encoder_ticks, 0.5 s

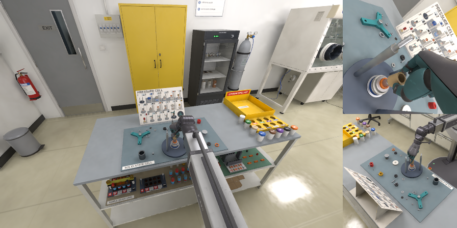R joints -13 97 80 8 -60 -30, 689 181 131, 11 -14 -98, 78 62 0, 1, tips 15 41 121, 15 81 123, 7 32 71, -8 29 64, -17 31 57. Torso joints 609. Base. Camera 42 176 757, 82 4 -57, 5 -100 0
1897,3156,80,2143,1363,1705,1,15,41,121,15,81,123,7,32,71,-8,29,64,-17,31,57,609,0,0,2048

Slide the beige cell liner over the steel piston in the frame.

1897,3150,77,2144,1368,1703,0,17,54,116,16,68,123,7,32,70,-8,29,63,-16,30,58,609,0,0,2048
